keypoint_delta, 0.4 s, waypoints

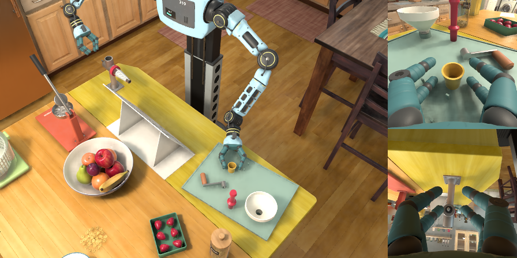R -531 1220 1538, 46 71 -54, 70 9 71, 30, tips 19 -23 131, 19 23 131, -19 23 131, -19 -23 131. L 179 1319 875, -6 30 -95, -100 0 6, 52, tips 19 34 131, 19 -34 131, -19 -34 131, -19 33 131. Base. Camera 1360, 1 77 63, 100 -1 0

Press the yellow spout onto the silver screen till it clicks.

R498501501499498496505499503t500500500i500500500m500500500r500500500 L501499498503501501493503502t500494500i500506500m500506500r500494500 B500500500
